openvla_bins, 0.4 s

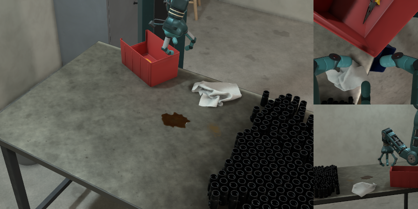R 87 -227 1713, 15 65 74, 70 -60 39, 56, tips 0 -36 141, 32 18 141, -32 18 141. Camera 1053, 2 -78 -63

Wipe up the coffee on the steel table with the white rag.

138 135 122 128 123 124 95 128 128 128 128 128 128 128 128 128
